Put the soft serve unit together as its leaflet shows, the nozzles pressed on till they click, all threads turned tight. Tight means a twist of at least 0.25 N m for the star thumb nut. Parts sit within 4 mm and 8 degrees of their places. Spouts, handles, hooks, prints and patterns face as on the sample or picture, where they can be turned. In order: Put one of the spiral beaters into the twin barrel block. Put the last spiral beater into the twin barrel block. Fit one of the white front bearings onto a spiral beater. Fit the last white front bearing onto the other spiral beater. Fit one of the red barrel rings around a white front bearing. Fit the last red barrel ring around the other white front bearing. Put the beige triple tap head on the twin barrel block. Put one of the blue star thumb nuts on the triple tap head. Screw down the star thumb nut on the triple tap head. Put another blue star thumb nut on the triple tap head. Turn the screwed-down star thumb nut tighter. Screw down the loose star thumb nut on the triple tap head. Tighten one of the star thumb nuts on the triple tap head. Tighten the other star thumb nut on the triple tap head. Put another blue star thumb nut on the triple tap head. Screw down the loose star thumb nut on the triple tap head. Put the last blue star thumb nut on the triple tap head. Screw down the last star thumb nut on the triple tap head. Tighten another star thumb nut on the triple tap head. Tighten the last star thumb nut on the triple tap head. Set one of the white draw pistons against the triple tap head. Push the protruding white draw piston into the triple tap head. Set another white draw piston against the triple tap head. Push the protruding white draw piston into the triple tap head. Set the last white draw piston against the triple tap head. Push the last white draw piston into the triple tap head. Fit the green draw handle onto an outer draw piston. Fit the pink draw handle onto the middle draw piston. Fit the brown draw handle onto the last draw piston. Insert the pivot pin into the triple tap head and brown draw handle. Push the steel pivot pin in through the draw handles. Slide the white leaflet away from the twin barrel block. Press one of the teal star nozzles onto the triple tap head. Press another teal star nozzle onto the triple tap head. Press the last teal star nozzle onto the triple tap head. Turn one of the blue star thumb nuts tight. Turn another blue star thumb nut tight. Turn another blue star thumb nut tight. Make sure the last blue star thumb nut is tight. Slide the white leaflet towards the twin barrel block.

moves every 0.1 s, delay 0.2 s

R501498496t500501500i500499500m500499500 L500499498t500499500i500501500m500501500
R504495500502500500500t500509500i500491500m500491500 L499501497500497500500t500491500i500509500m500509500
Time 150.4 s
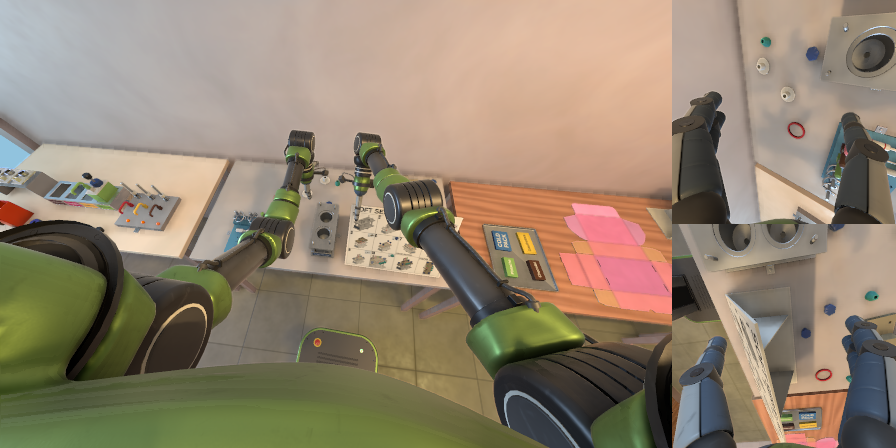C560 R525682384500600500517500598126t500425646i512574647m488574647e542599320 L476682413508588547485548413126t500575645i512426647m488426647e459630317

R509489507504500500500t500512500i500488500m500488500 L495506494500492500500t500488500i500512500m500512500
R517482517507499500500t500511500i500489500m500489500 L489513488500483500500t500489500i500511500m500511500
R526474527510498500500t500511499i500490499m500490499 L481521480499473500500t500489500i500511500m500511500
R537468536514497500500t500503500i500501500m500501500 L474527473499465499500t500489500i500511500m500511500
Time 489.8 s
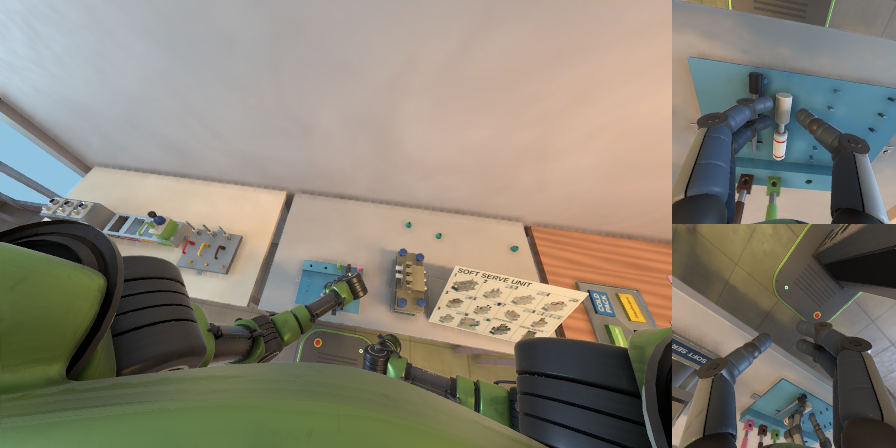C559 R542736256500600500418501443026t500478645i512521647m488521646e601642221 L499748304500600500401500512025t500521645i512480647m488480646e452655258

hold
Lt500496500i500504500m500504500
Lt500495500i500505500
Lm500505500
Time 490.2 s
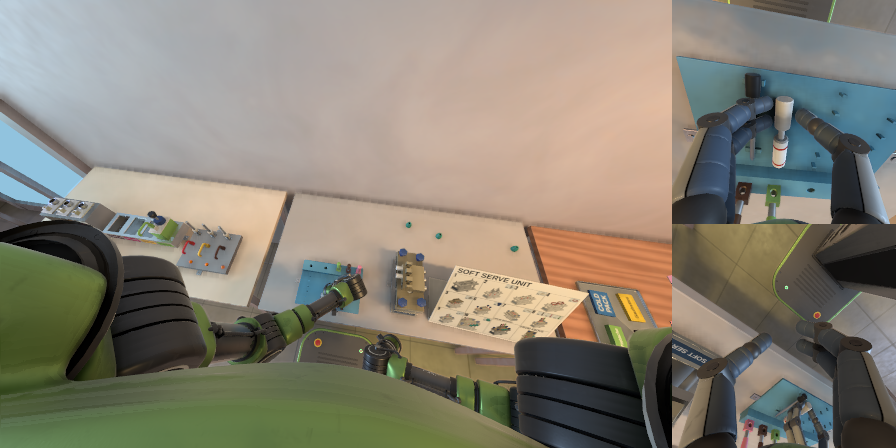C559 R542736256500600500418500443026t500478645i512521647m488521646e601642221 L499750304500600500401500512025t500521645i512480647m488480646e453655259

Lt500495500i500505500m500505500
Lt500495500i500505500m500505500
Lt500501500i500502500m500499500
Lt500488494i500509496m500509496
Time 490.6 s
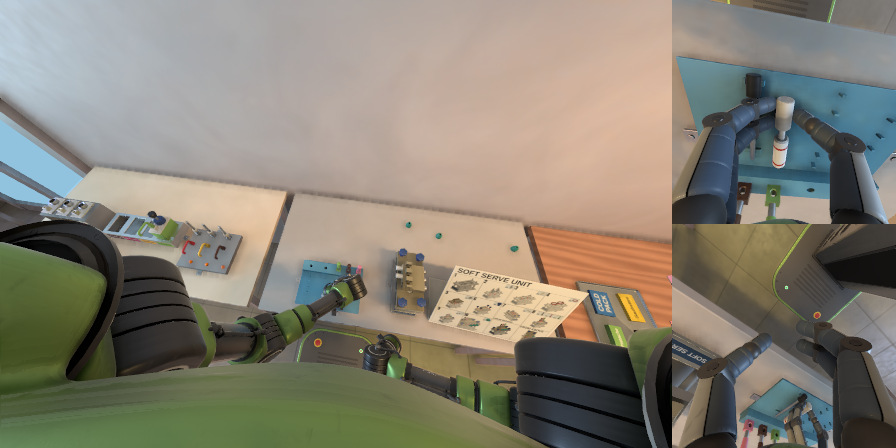C559 R542736256500600500418501443026t500478645i512521647m488521646e601642221 L499750304500600500401500512016t500518646i512484647m488484647e453655259

Lt500476487i500518491m500518491
Lt500467480i500525487m500526487
Lt500470482
Lt500471484
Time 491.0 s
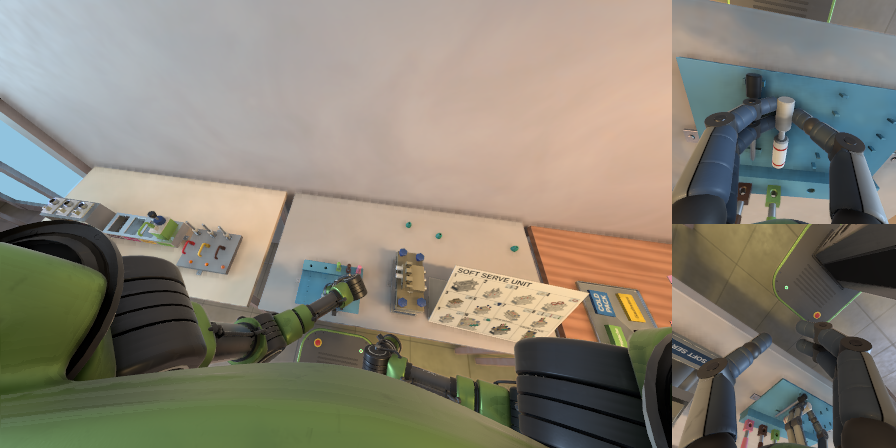C559 R542736256500600500418500443026t500478645i512521647m488521646e601642221 L499750304500600500401500512013t500515644i512486646m488485646e453655259

Li500525487
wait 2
L499494499
L500488499500502500500
L502483501500509500500
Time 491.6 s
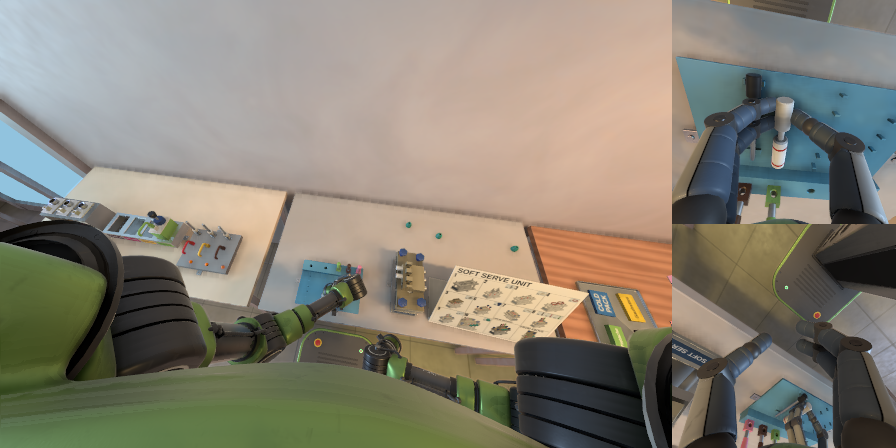C559 R542736256500600500418500443026t500478645i512521647m488521646e601642221 L499751304500600500401500512011t500514643i512486646m488485646e453655259

L506479502500518500500
L515475505501528500500
L524471507501535500500
L531470509501540500500
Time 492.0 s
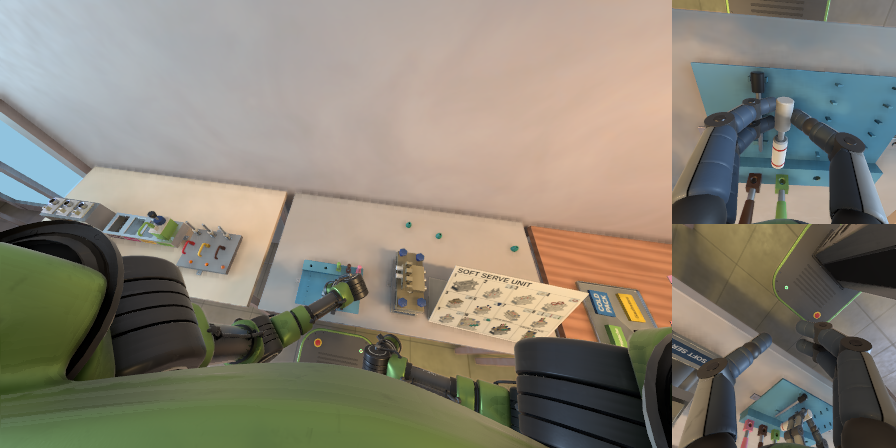C559 R542736256500600500418500443026t500478645i512521647m488521646e601642221 L500745305500600500403500523011t500514643i512486646m488485646e451655258

L535471509501542500500
L537473508500543500500
L537475508500543500500
L537476508500543500500
